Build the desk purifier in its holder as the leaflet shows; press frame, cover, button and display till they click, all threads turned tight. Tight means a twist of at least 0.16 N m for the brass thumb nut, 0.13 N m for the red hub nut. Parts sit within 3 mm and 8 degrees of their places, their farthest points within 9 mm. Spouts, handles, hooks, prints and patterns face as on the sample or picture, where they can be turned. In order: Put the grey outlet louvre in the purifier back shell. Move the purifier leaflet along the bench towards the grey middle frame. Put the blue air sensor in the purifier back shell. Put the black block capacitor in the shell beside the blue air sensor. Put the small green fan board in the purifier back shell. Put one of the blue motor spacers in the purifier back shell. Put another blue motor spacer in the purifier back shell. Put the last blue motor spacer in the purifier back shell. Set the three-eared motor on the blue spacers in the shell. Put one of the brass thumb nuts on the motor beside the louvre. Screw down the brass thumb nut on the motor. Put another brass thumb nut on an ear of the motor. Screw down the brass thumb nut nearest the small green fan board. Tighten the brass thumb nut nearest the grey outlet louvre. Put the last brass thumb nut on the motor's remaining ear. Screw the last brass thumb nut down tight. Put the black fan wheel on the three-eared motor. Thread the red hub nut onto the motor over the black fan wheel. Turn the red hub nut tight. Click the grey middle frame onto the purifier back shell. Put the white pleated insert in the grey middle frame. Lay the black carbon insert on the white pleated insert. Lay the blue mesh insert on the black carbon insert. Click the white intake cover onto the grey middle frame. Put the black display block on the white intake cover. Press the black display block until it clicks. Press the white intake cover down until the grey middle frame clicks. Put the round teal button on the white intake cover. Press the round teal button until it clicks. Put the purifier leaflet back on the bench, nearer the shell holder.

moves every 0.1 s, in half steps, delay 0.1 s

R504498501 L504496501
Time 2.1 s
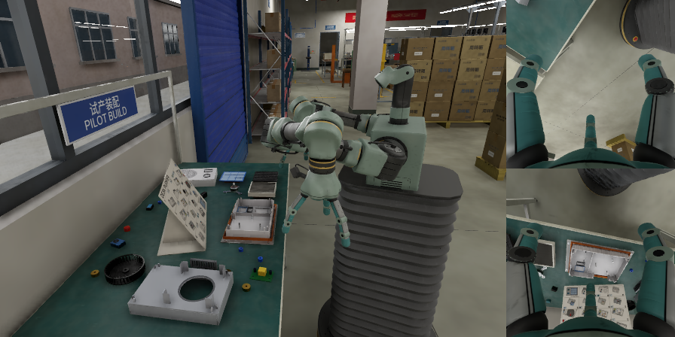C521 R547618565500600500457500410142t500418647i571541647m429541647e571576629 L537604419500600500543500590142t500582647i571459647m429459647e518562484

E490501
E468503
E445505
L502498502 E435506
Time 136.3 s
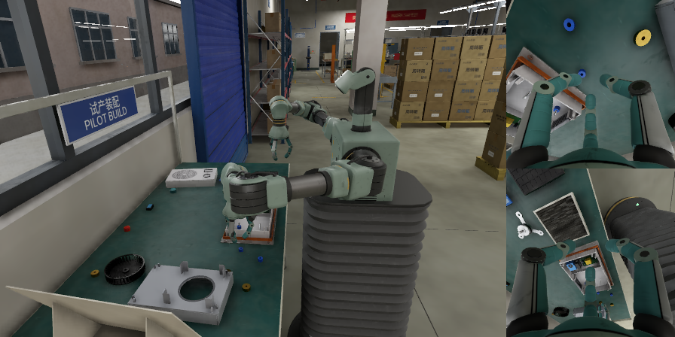C521 R527624610500600500553500415052t500466647i530517647m470517647e575581659 L481660494499600501467501406033t500525647i521488647m479488647e496586428

L503506473
hold
hold
L502498498
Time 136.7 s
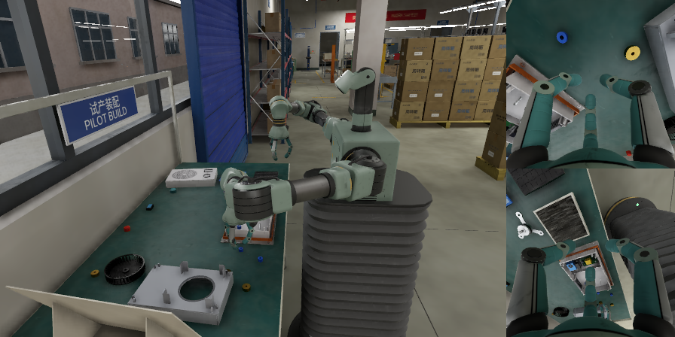C521 R527624610500600500553500415052t500466647i530517647m470517647e575581659 L481662489499600500471500404033t500525647i521488647m479488647e498587422

hold
B500497500
B499488500
B499475499
L503496506500500500500 B498467499
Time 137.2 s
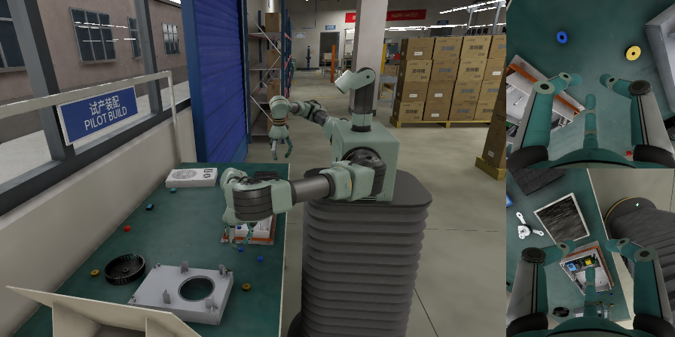C521 R527623611500600501553501415052t500466647i530517647m470517647e575581661 L481662490500600500471500404033t500525647i521488647m479488647e498587424

B499470499
L503496508 B499484500
hold
hold
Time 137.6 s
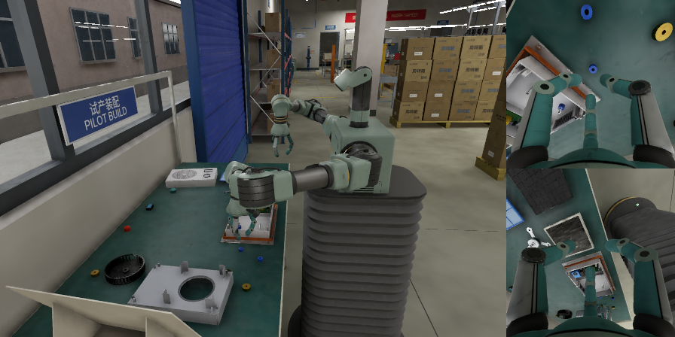C521 R530625626499600499552499415052t500466647i530517647m470517647e577581672 L483661504499600499471499404033t500525647i521488647m479488647e500587435

hold
hold
hold
hold
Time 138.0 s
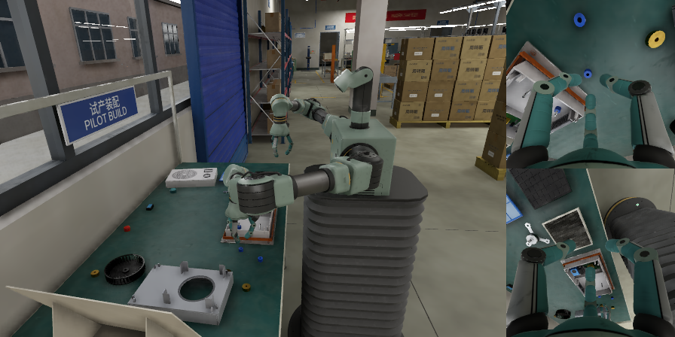C521 R529623620500600501553501415052t500466647i530517647m470517647e576581671 L483662499500600501471501404033t500525647i521488647m479488647e501587434

hold
hold
hold
hold
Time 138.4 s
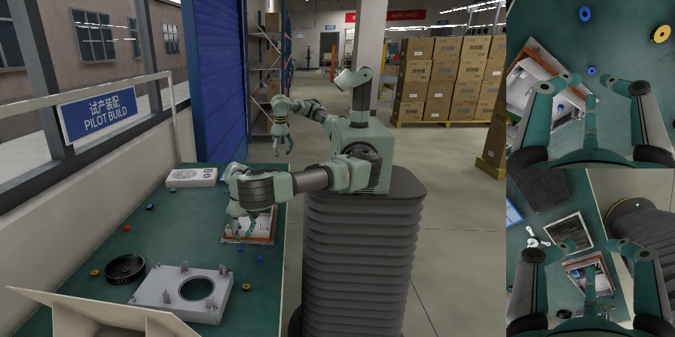C521 R529624623500600500552500415052t500466647i530517647m470517647e577581672 L483662502500600500471500404033t500525647i521488647m479488647e500587435

hold
hold
L502496502500488500500
L502496502500478500500
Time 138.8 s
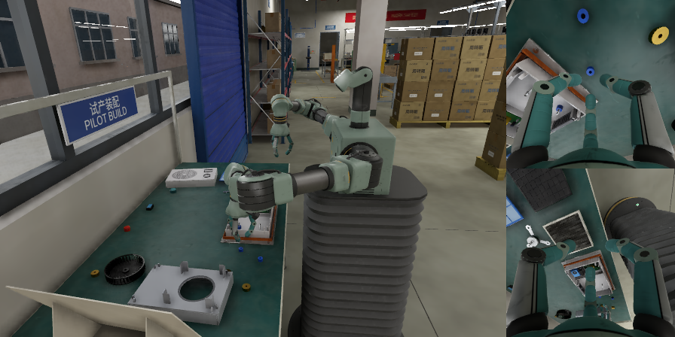C521 R529624622500600500552500415052t500466647i530517647m470517647e577581671 L483662501500600500471500404033t500525647i521488647m479488647e500587434

L502506502500472500500
L502518500500474500500
L502528500500480500500
L502530500
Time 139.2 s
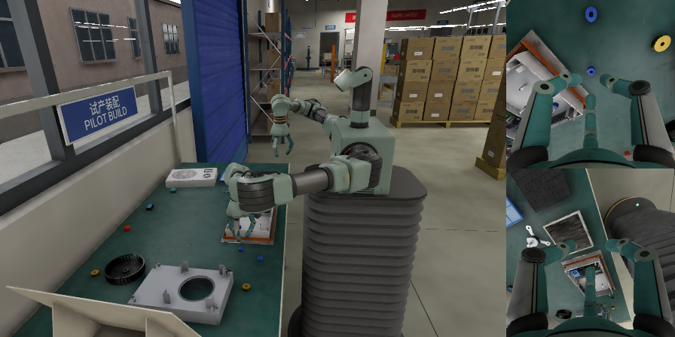C521 R529624623500600500552500415052t500466647i530517647m470517647e577581671 L483663501500600500483500401033t500525647i521488647m479488647e500588435

L502522500
L502512498
hold
hold
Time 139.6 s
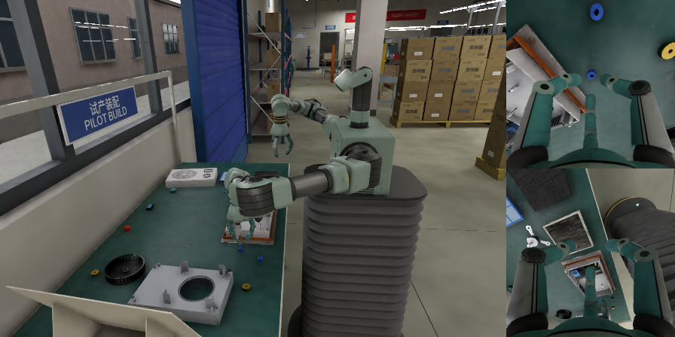C521 R529624623500600500552500415052t500466647i530517647m470517647e577581671 L483667502500600500488500401033t500525647i521488647m479488647e500591435

hold
hold
L502516498
L500534496
L501550496
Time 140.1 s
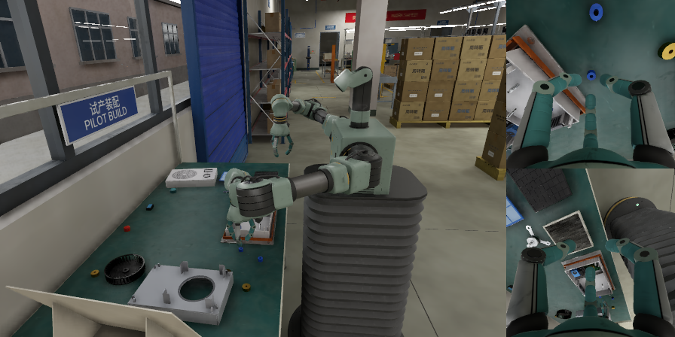C521 R529624623500600500552500415052t500466647i530517647m470517647e577581671 L483667502500600500488500401033t500525647i521488647m479488647e500592435

L500552498
L502538498
hold
hold
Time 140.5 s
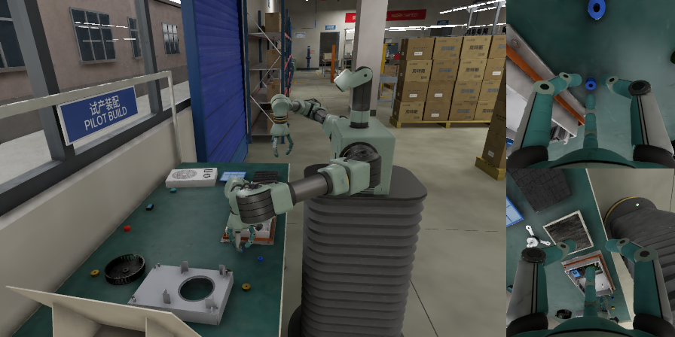C521 R529624623500600500552500415052t500466647i530517647m470517647e577581671 L483675501500600500488500401033t500525647i521488647m479488647e500597436

Lt500495500i496502500m504502500
Lt500494500m505503500
Lt500494500i495503500
Lt500494500i495503500m505503500
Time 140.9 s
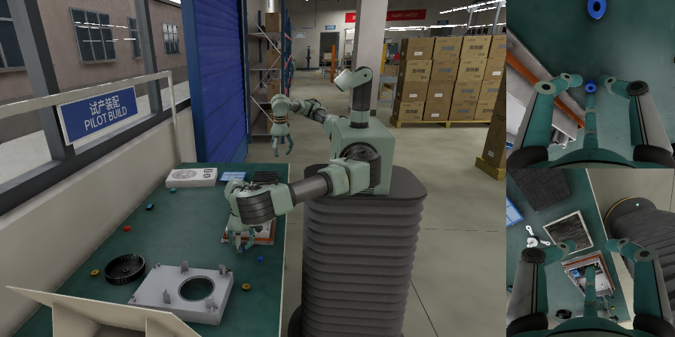C521 R529624623500600500552500415052t500466647i530517647m470517647e577581671 L483677501500600500488500401027t500521647i519489647m481489647e500598436

Lt500494500i495503500m505503500
Lt500494500i495503500m505503500
Lt500494500i495503500m505503500
Lt500498499i498501499m502501499
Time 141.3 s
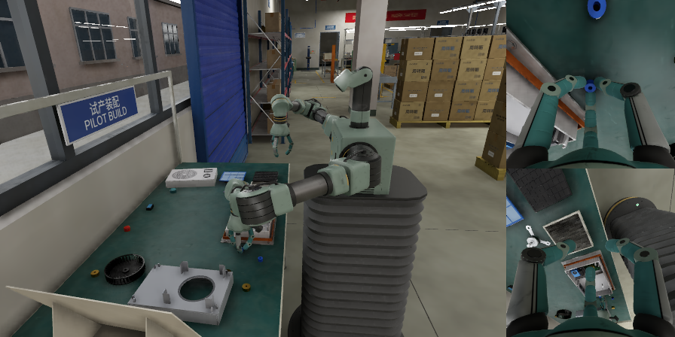C521 R529624623500600500552500415052t500466647i530517647m470517647e577581671 L483677501500600500488500401016t500515647i514492647m486492647e500598436

Lt500495497i494503496m507504496
Lt500492495i490506493m511506493
Lt500491495i488507493m512507493
Li489506494
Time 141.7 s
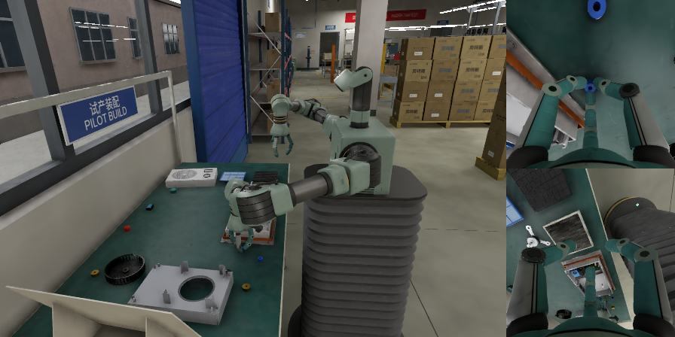C521 R529624623500600500552500415052t500466647i530517647m470517647e577581671 L483677501500600500488500401012t500513647i513492646m487492647e500598436

hold
hold
L502480502
L503460506500502500500
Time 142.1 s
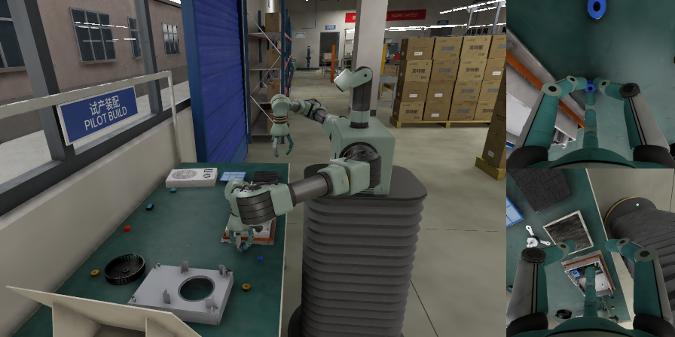C521 R529624623500600500552500415052t500466647i530517647m470517647e577581671 L483677501500600500488500401012t500513646i512492646m487493647e500598436

L507434523500504500500
L511418543500506500500
L518414576500508500500
L523420606500510500500e465454595
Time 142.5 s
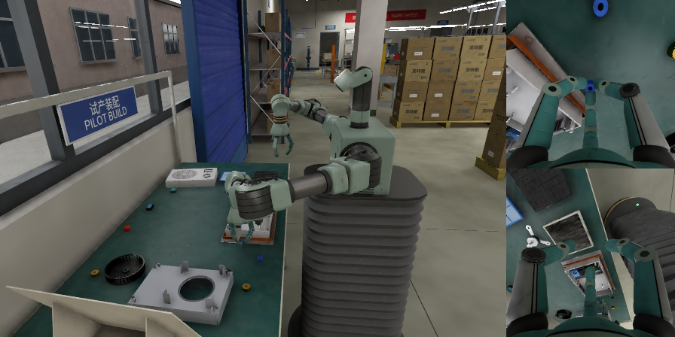C521 R529624622500600500552500415052t500466647i530517647m470517647e577581671 L483669504500600500486500401012t500513646i512492646m487493647e499593438

L528444630500512500500e463466622
L530466643500514500500
L533488649500514500500i490507495
L533494649500516500500
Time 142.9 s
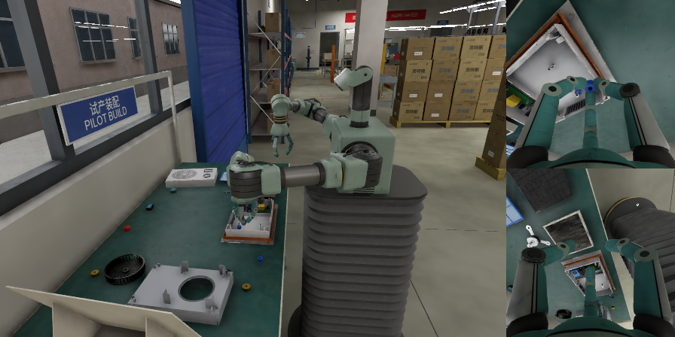C521 R529624623500600500552500415052t500466647i530517647m470517647e577581671 L487659523500600500480500402012t500513646i512492646m487493647e493587455

L532498643502514500500
L530502627502512500500
L521514592502508500500
L515524553
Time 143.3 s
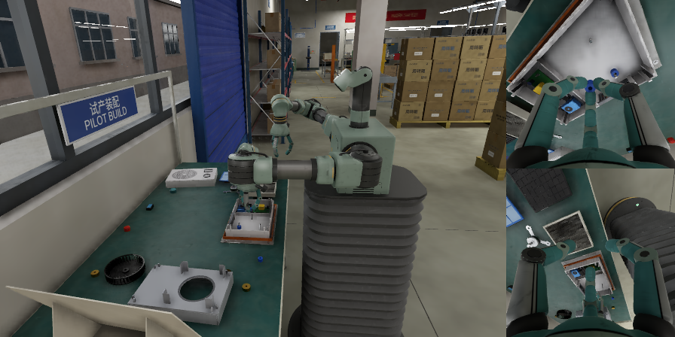C521 R529624623500600500552500415052t500466647i530517647m470517647e577581671 L492658547500600500472500404012t500513646i513493646m488493646e491587478

L506530519
L502528504
L502518498
L502510498
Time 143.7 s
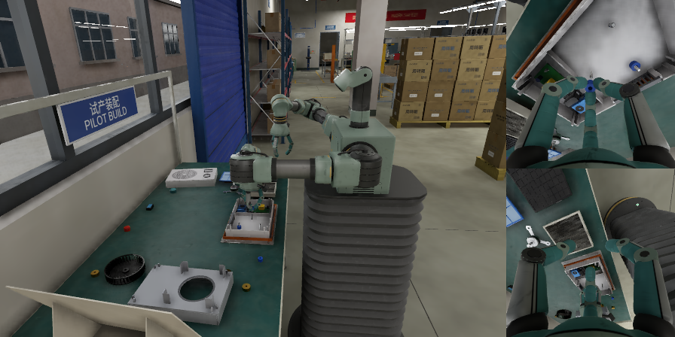C521 R529624623500600500552500415052t500466647i530517647m470517647e577581671 L493663554500600500471500404012t500513646i513493646m488493646e491591485

hold
hold
hold
hold
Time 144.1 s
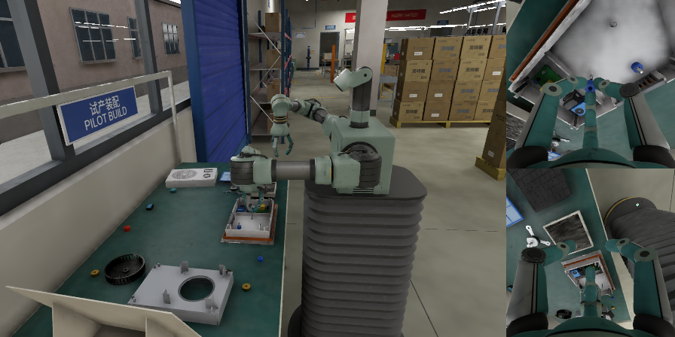C521 R529624623500600500552500415052t500466647i530517647m470517647e577581671 L493664555500600500471500404012t500513646i513493646m488493646e491592485

hold
L502498498500500502500
L502504498499500504500
L501508496m510508494
L501512496499500504500
L501512496
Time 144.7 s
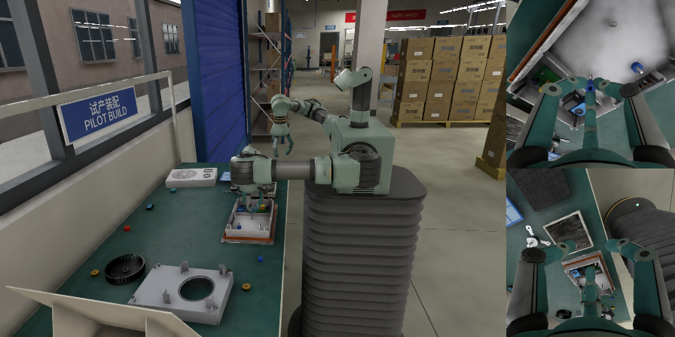C521 R529624623500600500552500415052t500466647i530517647m470517647e577581671 L493665554499600500470499404012t500513646i513493646m487493646e492592486

L501514496
L502512498
L502514498
L502512498
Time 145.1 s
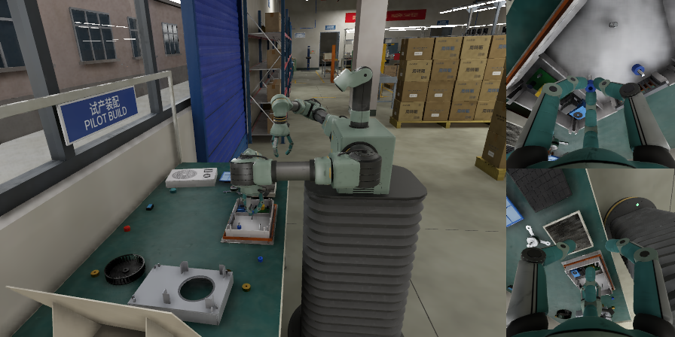C521 R529624623500600500552500415052t500466647i530517647m470517647e577581671 L493668554498600499471498404012t500513646i512493646m487493647e492594486

L502512498
L502512498
L502512498
L502512498
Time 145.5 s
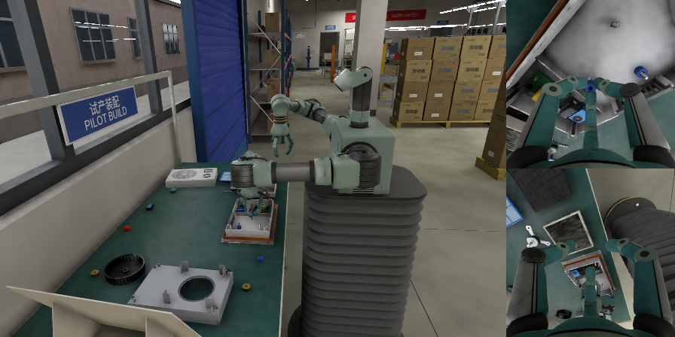C521 R529624623500600500552500415052t500466647i530517647m470517647e577581671 L493670554498600499471499404012t500513646i512493646m487493647e492595486

L502512498
L502514498
L502514498
L502512498
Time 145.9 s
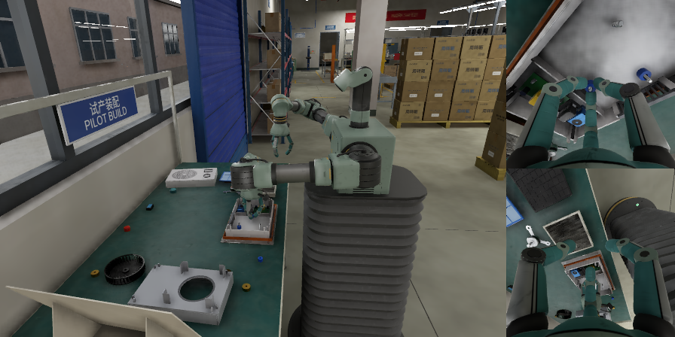C521 R529624623500600500552500415052t500466647i530517647m470517647e577581671 L493672554498600499471499404012t500513646i512493646m487493647e492597486

L502508498m511506494
hold
hold
hold
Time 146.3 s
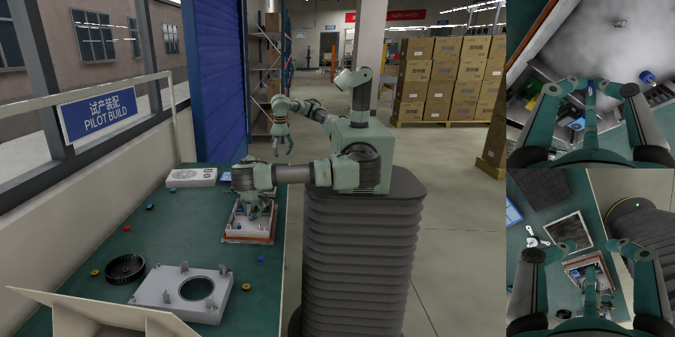C521 R529624623500600500552500415052t500466647i530517647m470517647e577581671 L493674554498600499471499404012t500513646i512493646m487493646e492598486

Lt500495498i495504497m506504497
Lt500499500i499500500m501500500
Lt500501500i501499500m499499500
Lt500503500i502499500m498499500
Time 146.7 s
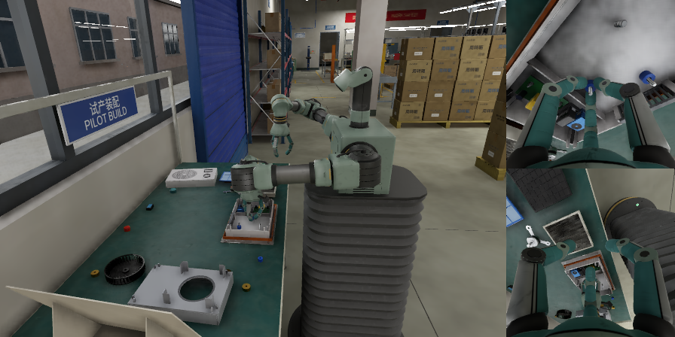C521 R529624623500600500552500415052t500466647i530517647m470517647e577581671 L493674554498600499471499404013t500514647i513493647m487492647e492598486

Lt500504500i503498500m497498500
Lt500505500i504498500m496498500
Lt500505500i505497500m496497500
Lt500505500m496498500
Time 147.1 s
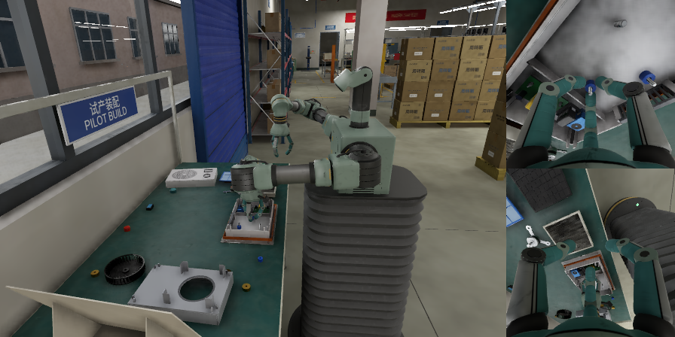C521 R529624623500600500552500415052t500466647i530517647m470517647e577581671 L493674554498600499471499404020t500518647i515491646m484491647e492598486

Li504498501m497498500
Li503498501
Li502499501m500500501
Lt500497499i497501499m504502499
Lt500493497i493504497m509505496
Lt500491496i489506495m511506494
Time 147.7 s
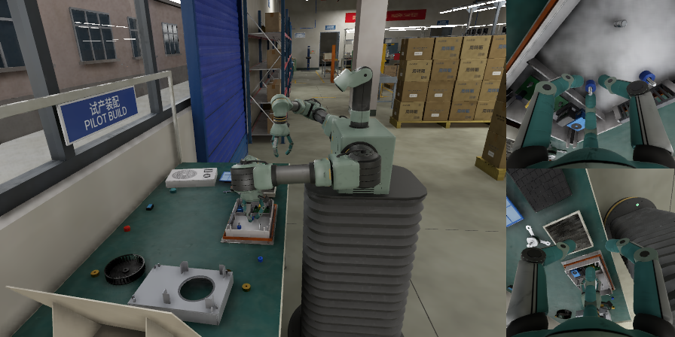C521 R529624623500600500552500415052t500466647i530517647m470517647e577581671 L493674554498600499471499404026t500522646i518490646m482489647e492598486

Lt500493497m509505496
Lt500504503i505497503m495497503
Lt500506504i506497504m493496504
Lt500507503i507496503
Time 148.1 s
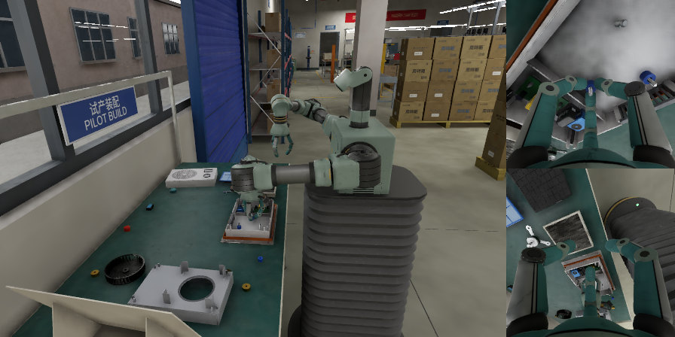C521 R529624623500600500552500415052t500466647i530517647m470517647e577581671 L493675554498600499471499404015t500516644i513492644m487493644e492599486

L502496498t500503501i504498502m497498501
L502482498m499500500
L502462498t500502500i505497501m498499500
L503440492t500503499i505497500m497498499
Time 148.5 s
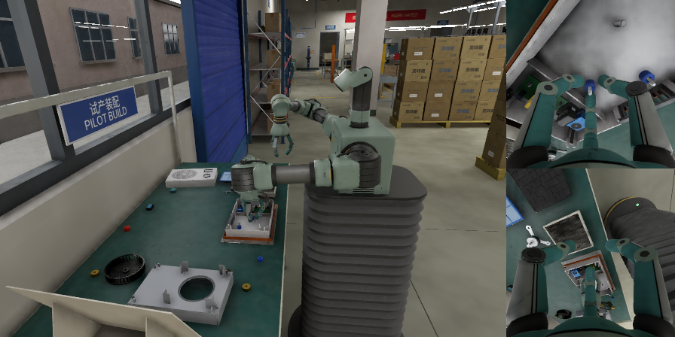C521 R529624623500600500552500415052t500466647i530517647m470517647e577581671 L493674554498600499471499404026t500521647i518490647m481489647e492598486

L505428477i503498499
L509430442i501500499m498499500
L512438406t500501500
L516448371
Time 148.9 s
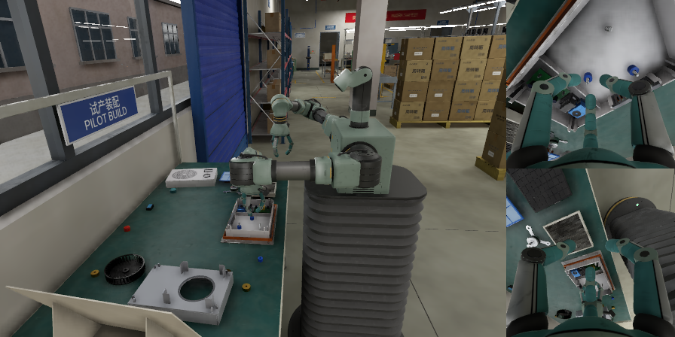C521 R529624623500600500552500415052t500466647i530517647m470517647e577581671 L493664551497600499470499404033t500524646i522487647m479488646e491591482

L518454351500500498500
L518464341
L520476336e533474343
L522494336500500498500
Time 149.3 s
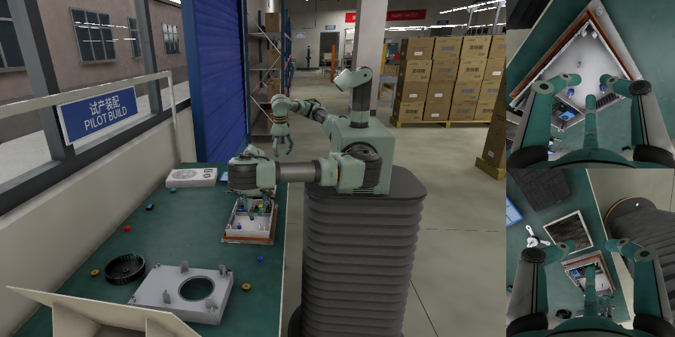C521 R529624622500600500552500415052t500466647i530517647m470517647e577581671 L496656529498600500471499404034t500525646i522488646m478488647e492586460

L522512338
L520524340500500498500
L519530348
L515536379500500498500
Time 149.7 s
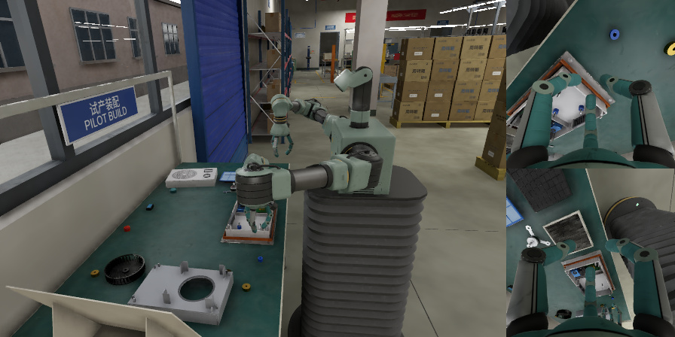C521 R529624623500600500552500415052t500466647i530517647m470517647e577581671 L498656506498600500470499404034t500525646i522488646m478488647e501585434

L512540418
L507542457
L504540481
L501528494
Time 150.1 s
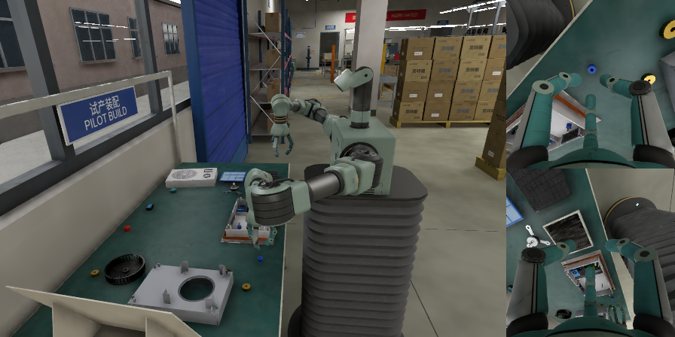C521 R529624622500600500552500415052t500466647i530517647m470517647e577581671 L501663487499600500470500404034t500525646i522488646m478488647e510588419

L500514498500500500500
hold
hold
hold
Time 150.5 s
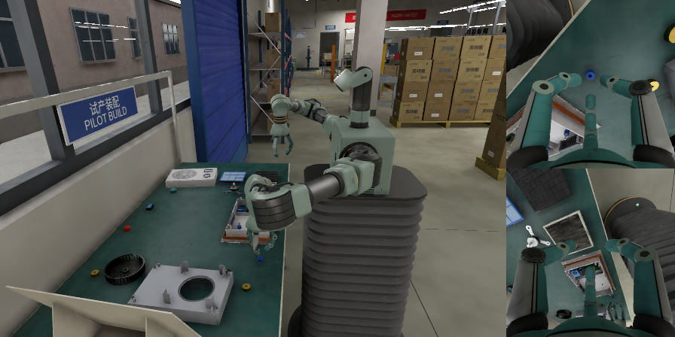C521 R529624622500600500552500415052t500466647i530517647m470517647e577581671 L500667486500600500470500405034t500525646i522488646m478488647e510591418

L502516500e496504502
L502534498
L502550498
L502550498
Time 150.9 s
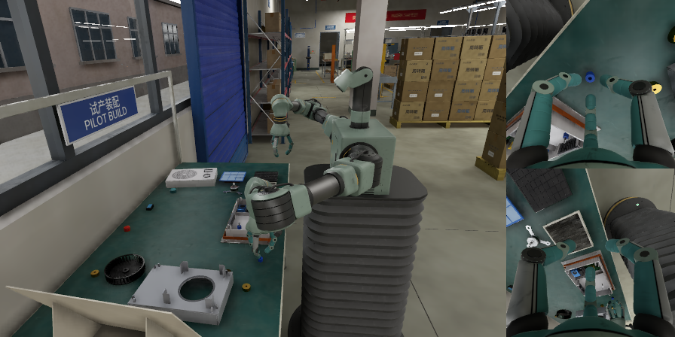C521 R529624622500600500552500415052t500466647i530517647m470517647e577581671 L501671486500600500470500404034t500525646i522488646m478488647e510591419

L502538498
hold
hold
Lt500496500i496502500m504502500
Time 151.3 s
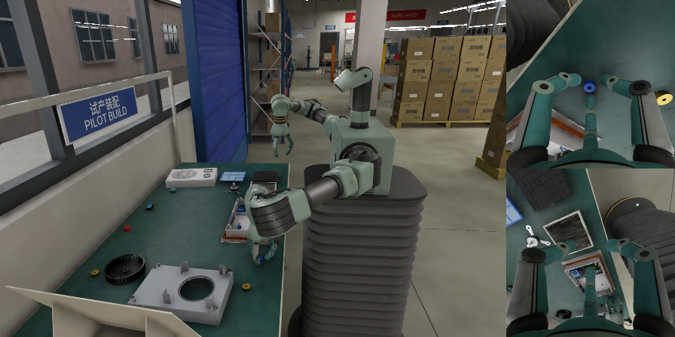C521 R529624622500600500552500415052t500466647i530517647m470517647e577581671 L500677485500600500470500404034t500525646i522488646m478488647e510596419

Lt500495500m505502500
Li496502500m505503500
L502498500t500495500i496502500m505503500
Lt500495500i496502500m505503500
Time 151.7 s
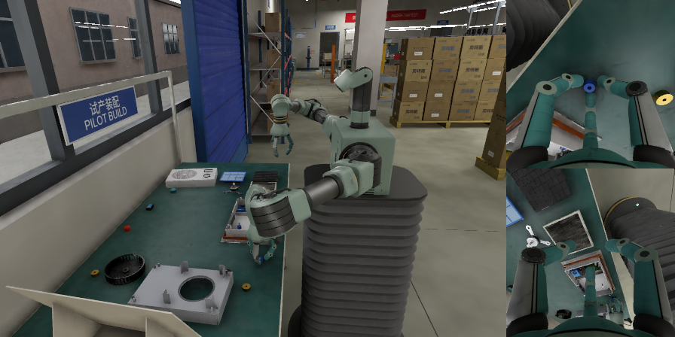C521 R529624622500600500552500415052t500466647i530517647m470517647e577581671 L500677485500600500470500404024t500520646i518490647m483490647e510596419

Lt500495500i496502500m505503500
Lt500495500i496502500m505503500
Lt500495500i496502500m505503500
Lt500499500i499501499m502501499
